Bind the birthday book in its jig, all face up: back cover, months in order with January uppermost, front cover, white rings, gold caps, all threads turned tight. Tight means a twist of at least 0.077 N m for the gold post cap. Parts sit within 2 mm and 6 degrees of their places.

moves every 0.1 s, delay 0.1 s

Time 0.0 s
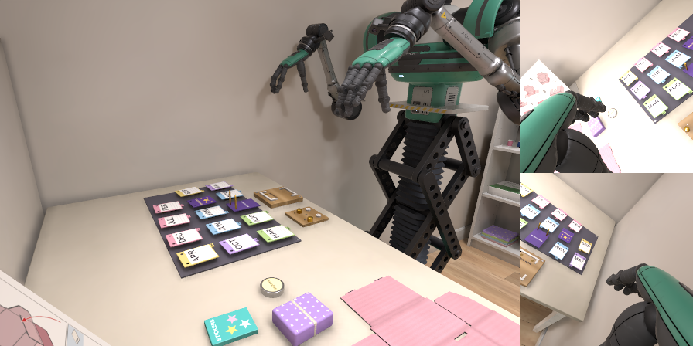C518 R528512528500600500408500462096t515488623i521606624m504606625r487607622l472604602e589532567 L554517406500600500592500539096t515512623i521394624m504394625r487393622l472396602e648513419

hold
B502502498
B507507494
B514513489
B522520483
B529526478
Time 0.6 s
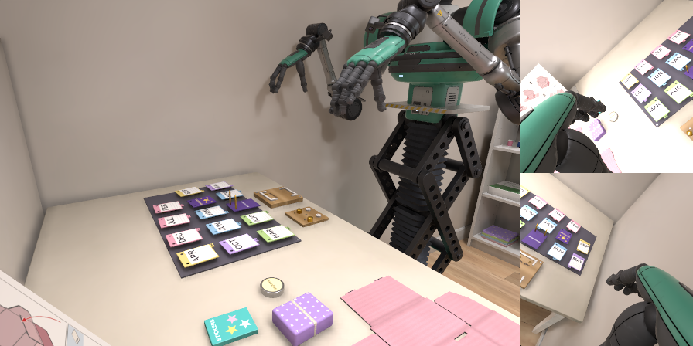C518 R527512527500600500407499464096t515488623i521606624m504606625r487607622l472604602e588532564 L550516405500600499593500537096t515512623i521394624m504394625r487393622l472396602e645513416

B534531473
B538535470
B541537468
B543538467
B542537466
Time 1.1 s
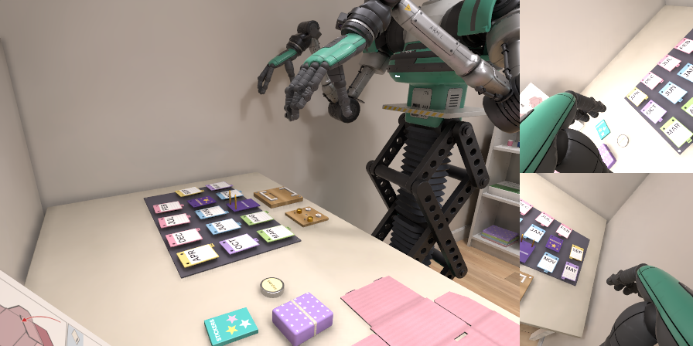C518 R516512515500600500404500474096t515488623i521606624m504606625r487607622l472604602e582532548 L526517392500600500596500527096t515512623i521394624m504394625r487393622l472396602e624513395

B540536467
B538534470
B534531474
B528526478
B521519483
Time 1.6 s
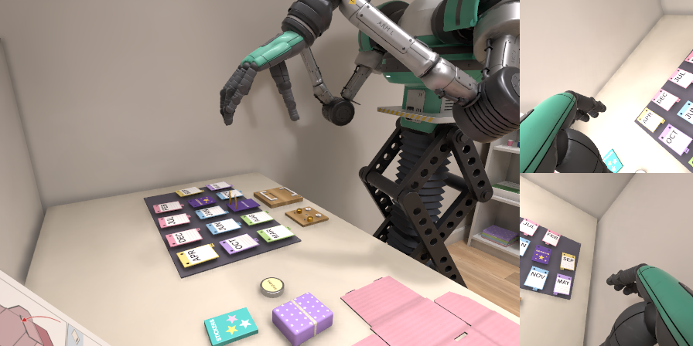C518 R503512506500600500401500484096t515488623i521606624m504606625r487607622l472604602e572532531 L500518382501600500599499517096t515512623i521394624m504394625r487393622l472396602e597512374

B514513489
B507506495
hold
hold
hold
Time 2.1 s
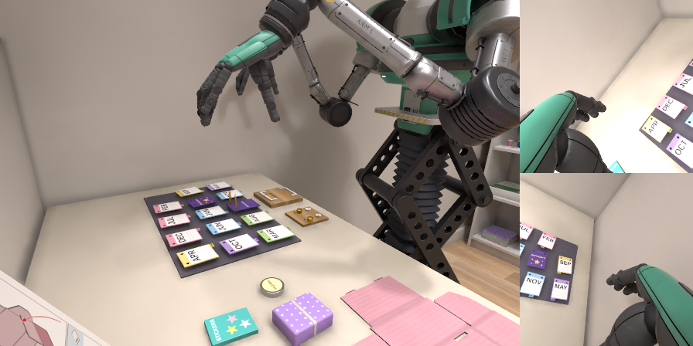C518 R499512504500600500401500487096t515488623i521606624m504606625r487607622l472604602e568532526 L493517380500600500599500514096t515512623i521394624m504394625r487393622l472396602e588512368

hold
hold
hold
hold
L501499501
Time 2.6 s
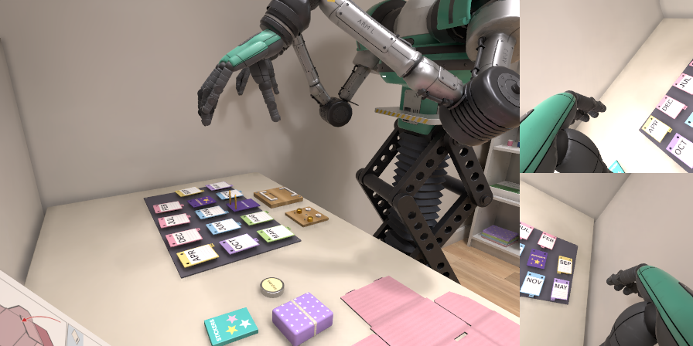C518 R499512504500600500401500487096t515488623i521606624m504606625r487607622l472604602e569532526 L493517380500600500599500514096t515512623i521394624m504394625r487393622l472396602e588513368

hold
hold
R496494498501498505500e498499509 L492499505498502505500t500496501i500504501m500504500r500505500l500503502
R491486495502495511500e495496521 L483498512496505511500t500490501i500510501m500510500r500510500l500507504
R485473491503491520500e492493531 L472495523493510520500t500492501i500507501m500512500r500511500l500509504
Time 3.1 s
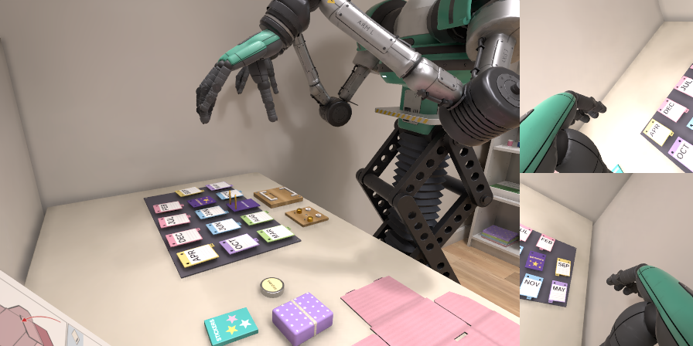C518 R498511504495600501401495485096t515488623i521606624m504606625r487607622l472604602e568532527 L491517382496600498599505512096t515509624i521398625m504396625r487397622l472398603e588513369

R482463486504487526500e493492527 L465491532490514527500t500494500i500505500m500505500r500505500l500504502
R483454481504485530500 L464486541487517532500t500499500i500501500r500503500l500502501
R486448478503484532500 L468481547486520534500t500489501i500506501m500502500r500502500
R491445477502484533500 L477478551486523535500t500498500i500501500l501500500
R496443477501483532500 L486476554485525534500t500493500i500502500l501501500
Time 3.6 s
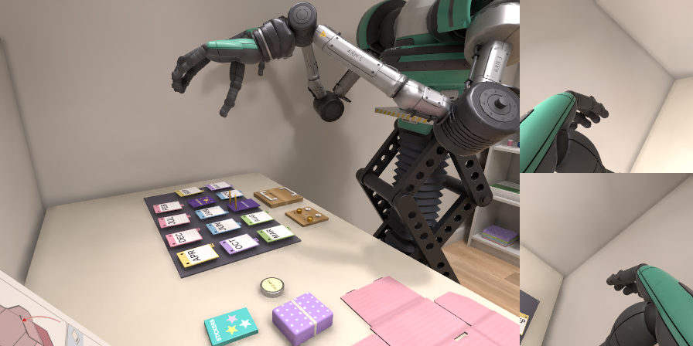C518 R488489495449586501420453461096t515488623i521606624m504606625r487607622l472604602e564528538 L472510400446583487584551479076t515497625i521407626m504406625r488406622l472404607e589518373

R501442478499483531500 L497475556484527532500t500485500i500508500m500505500
R506442480497483531500 L506476556483528529500t500503500i500500499m499500500
R510443483494482530500 L514479553482529524500m500499500l500501501
R513444486492480528500 L519484547482529517500
R514449491488479523500 L517490534485524507500l500500501
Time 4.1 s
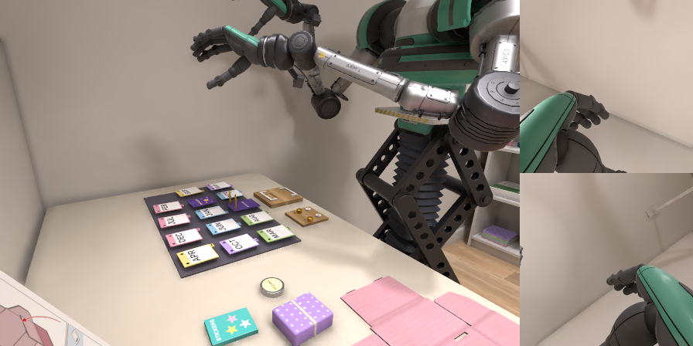C518 R490458484415548477470421447096t515488623i521606624m504606625r487607622l472604602e563526542 L472497429411545504530566431075t515497625i521408625m504407625r488406622l473405607e591514368

R514456495484478518500 L511495521488517498500l500499500
R512464498481478512500 L506498513490511492500
R510471500479478507500e502499508 L504499508492508488500
R509476501478478502500 L503499505493505486500e486443494
R509479502478478499500 L502498504494503484500e487453500
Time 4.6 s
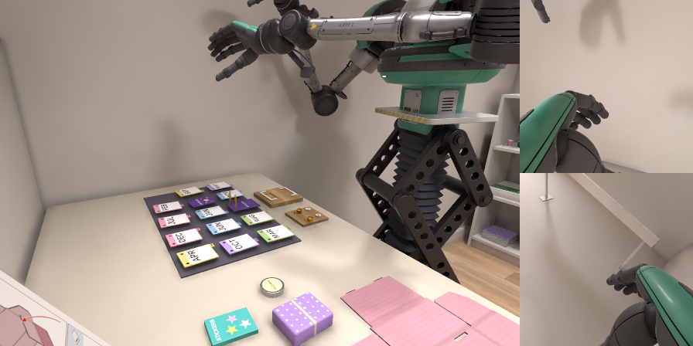C518 R496437480424514436508405470096t515488623i521606624m504606625r487607622l472604602e563523549 L477495440418554517515550415077t515499625i521407625m504407625r488406622l473405607e583484355

R508480503476476495500e499501496 L503497506493502479500
R507480504475475493500e498506479 L505495509493501473500
R505482506474473490500 L509492510493499467500
R503481507474473489500e498508462 L511488511493497463500
R501484508475474489500e498504474 L515484513494495462500
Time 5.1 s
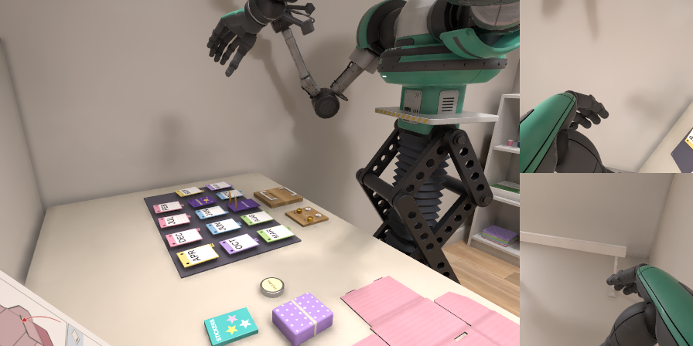C518 R501426481459487410499401515096t515488623i521606624m504606625r487607622l472604602e562525542 L481494443450586509532528410077t515499625i521407625m504407625r488406622l472405607e575466359

R499487509478477489500e498501486 L517481514495493465500
R497491509483483491500e498501492 L515482512496494473500
R497494507488488493500e499501492 L511486508497496481500
L506492504499498490500
R500498499498498499500
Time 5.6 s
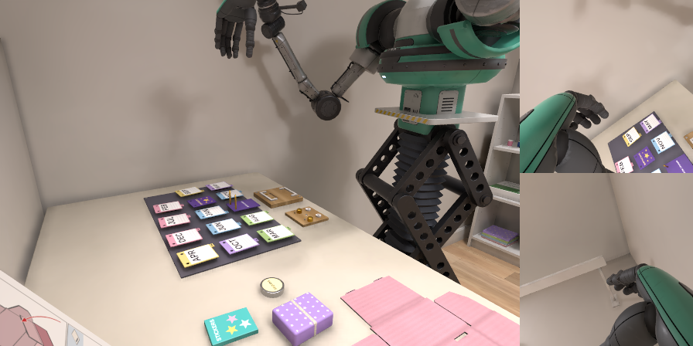C518 R501420485484462409475412541096t515488623i521606624m504606625r487607622l472604602e561526534 L489486448497600501548502412077t515499625i521407625m504407625r488406622l472405607e563455372

R501499499
hold
hold
hold
R500501500 L500501500
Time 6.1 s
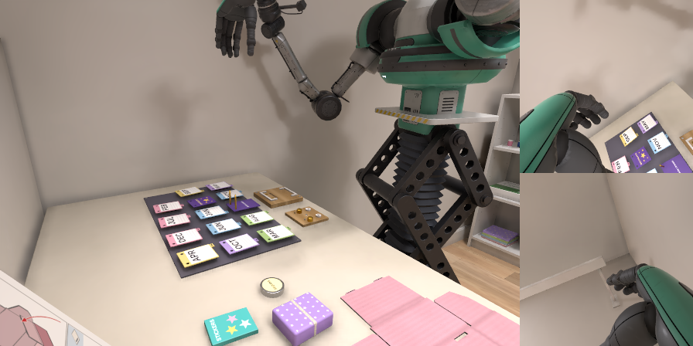C518 R501420485485462409475413541096t515488623i521606624m504606625r487607622l472604602e561527533 L490486448498600501548502412077t515499625i521407625m504407625r488406622l472405607e563455373

R500504499e500505495 L500504499e498510500
R500508499e500510491 L500509499e496520500
R500513500e499516490 L500514500e495528501
R499517500e498520490 L499517500e494530501
R499521500e498524491 L499522500e494534501
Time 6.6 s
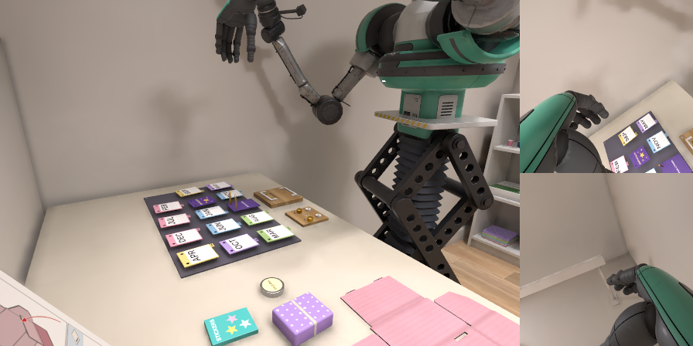C518 R501424485485462409475412541096t515488623i521606624m504606625r487607622l472604602e561530530 L489491448498600501548502412077t515499625i521407625m504407625r488406622l472405607e562462373

R499524500e499526490 L500525500500500499500e494536500
R499527500e502527489 L501527500e494537500
R500525500e501526492 L500525500e495534500
R500521500e498524496 L500521500e495530500
R500520500e496523497 L500520501e495528499
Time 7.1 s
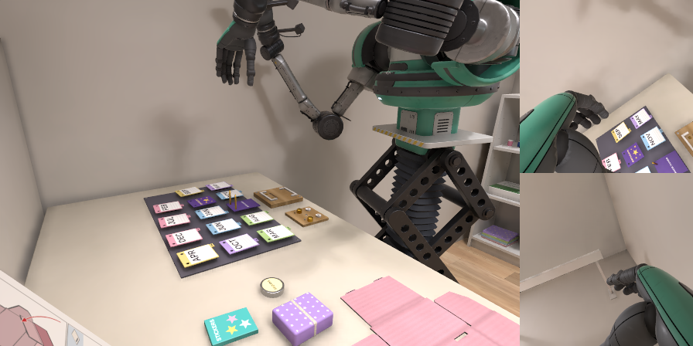C518 R500438485485462409475412541096t515488623i521606624m504606625r487607622l472604602e562544525 L489504448499600501548501412077t515499625i521407625m504407625r488406622l472405607e559480372

R500521500500499499500e497524497 L500521501e495529499
R500522500e498524497 L500522500e495529499
R500521500500500500500e497523498 L500521500e495528499
R500520500e496523499 L500520500e495527499
R500521500e496524499 L500521500e494528499
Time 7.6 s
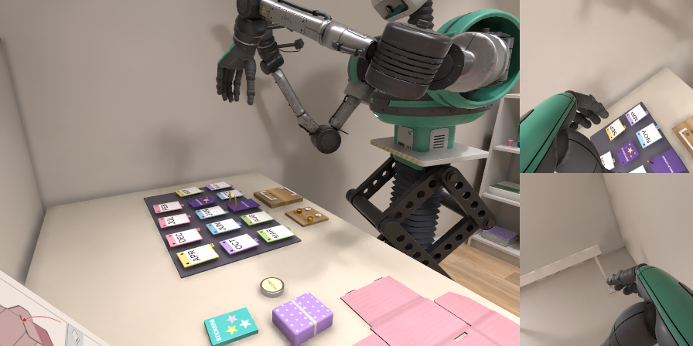C518 R500449484485462409474413541096t515488623i521606624m504606625r487607622l472604602e560556523 L489515448499600501548501412077t515499625i521407625m504407625r488406622l472405607e556495372

R500521500e495524499 L500521500e494529499
R499522500e496525499 L500523500e494530499
R500521500e496525500 L500522500e494528499
R500521500e495524500 L500521500e493527499
R500520500e494524501 L500519500e493527499
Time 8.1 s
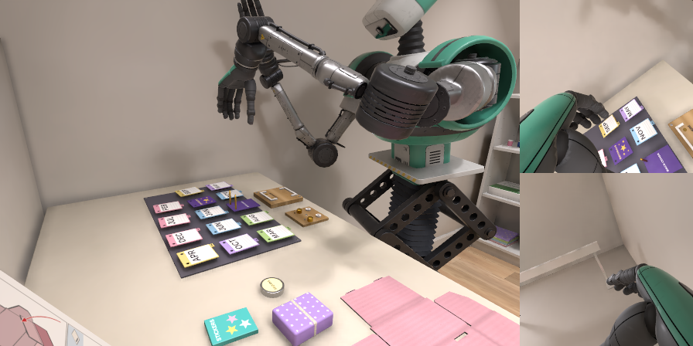C518 R500460484485462409474413541096t515488623i521606624m504606625r487607622l472604602e558569523 L489527448499600501548501412077t515499625i521407625m504407625r488406622l472405607e553510371

R500521501e495525501 L500521500e493529499
R500521500e494525502 L500521500e493529499
R500521500500500499500e494526502 L500522499e492529499
R500521500e493526502 L500521500e492529499
R500521500e493526502 L501522500e492530499
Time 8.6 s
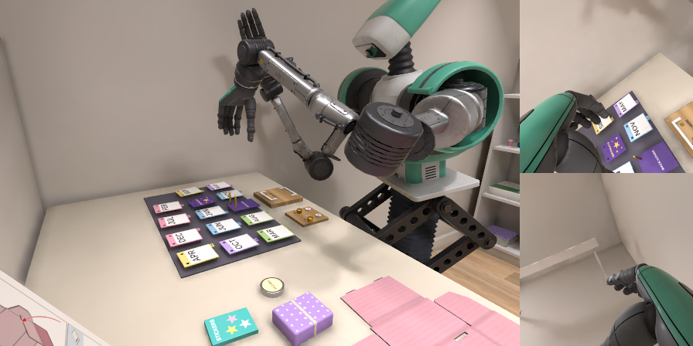C518 R500472484484462409473413541096t515488623i521606624m504606625r487607622l472604602e555582524 L489538448499600501548501412077t515499625i521407625m504407625r488406622l472405607e550525370

R500521500e492526504 L501521500e491529500
R500521500e492526504 L500521500e491530500
R501520500e491525506 L500520500e490529500
R501520500e491525506 L501520500e490530500
R501520501e490525507 L501520500e490530500
